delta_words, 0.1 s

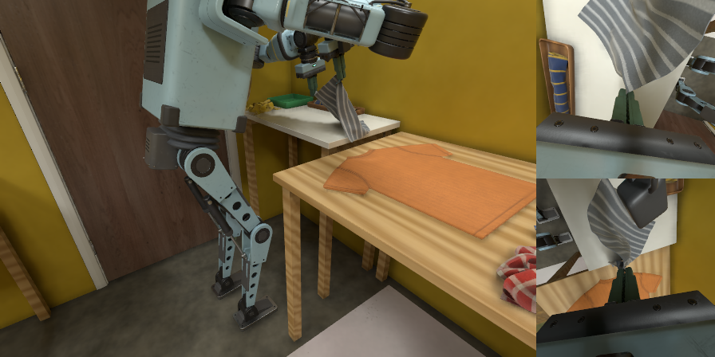R 241 120 1003, 25 96 15, 81 -29 51, 2. L 172 200 1155, 16 98 10, -83 19 -52, 2. Base. Camera 1127, -3 44 90, 100 6 0

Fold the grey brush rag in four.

R right 6 up 10 away 15 tipaway 1 tipright 1 open 1 L left 2 up 27 away 20 tipaway 1 tipright 2 open 1 B500500500
